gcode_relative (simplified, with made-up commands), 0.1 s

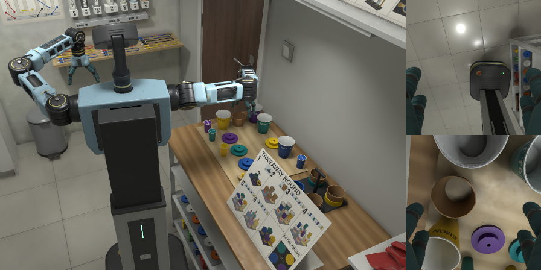R 397 -612 131, 0 0 -100, -89 -46 0, 110, tips 19 -63 131, 19 63 131, -19 63 131, -19 -63 131. L 525 181 329, 0 0 -100, 0 -100 0, 112, tips 19 66 131, 19 -66 131, -19 -66 131, -19 66 131. Base. Camera -1142 -2 1207, 77 -20 -61, -23 -97 2

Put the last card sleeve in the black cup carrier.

T1 G91 G1 X0.0 Y0.0 Z0.0 A0.0 B0.0 C0.0 S109.6
M100 (base) 10.1 2.1 0.0
